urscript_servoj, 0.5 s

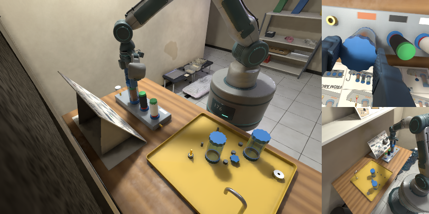R joints 29 33 89 0 58 -20, 547 -289 165, -2 1 -100, 16 99 0, 54. Torso joints 142. Base. Camera 857 329 569, -47 -61 -64, -77 63 -4
servoj([0.5094, 0.5820, 1.5618, -0.0039, 1.0107, -0.3472])
rq_move(101)
set_torso([0.142])
set_base([0.000, 0.000, 0.0000])

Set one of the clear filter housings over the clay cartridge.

servoj([0.5189, 0.6417, 1.4549, -0.0030, 1.0424, 0.7932])
rq_move(127)
set_base([0.000, 0.000, 0.0001])
